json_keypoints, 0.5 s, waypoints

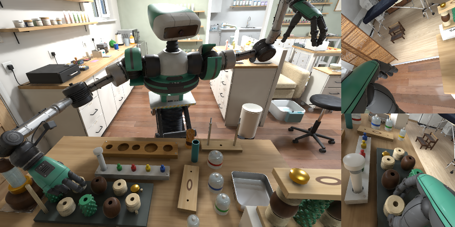R 539 -420 52, -24 20 -95, 66 75 -1, 36, tips 15 21 124, 24 73 125, 6 72 125, -10 40 61, -21 39 55. L 342 448 431, 0 0 -100, -95 -30 0, 96, tips 15 12 123, 21 -106 124, 4 -106 125, -13 -107 122, -28 -104 102. Base. Camera 949 -157 530, -85 13 -51, 17 99 -2
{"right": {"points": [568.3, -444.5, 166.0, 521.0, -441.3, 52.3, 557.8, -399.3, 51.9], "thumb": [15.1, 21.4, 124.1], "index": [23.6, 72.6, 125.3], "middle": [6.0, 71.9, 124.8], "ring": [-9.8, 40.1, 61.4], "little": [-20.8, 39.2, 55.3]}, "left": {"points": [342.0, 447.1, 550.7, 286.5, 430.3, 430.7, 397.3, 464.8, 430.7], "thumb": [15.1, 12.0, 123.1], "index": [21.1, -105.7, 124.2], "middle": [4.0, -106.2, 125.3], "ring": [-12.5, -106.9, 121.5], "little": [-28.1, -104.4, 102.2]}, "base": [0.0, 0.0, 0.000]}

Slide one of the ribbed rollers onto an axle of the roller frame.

{"right": {"points": [564.2, -418.3, 262.0, 522.1, -409.3, 148.2, 549.3, -378.7, 147.9], "thumb": [17.1, 46.3, 117.1], "index": [21.8, 58.8, 122.4], "middle": [5.9, 59.3, 120.9], "ring": [-9.7, 40.6, 58.0], "little": [-21.1, 40.1, 52.3]}, "left": {"points": [341.8, 447.3, 550.7, 286.3, 430.5, 430.7, 397.1, 464.9, 430.8]}, "base": [0.1, 0.1, 0.000]}
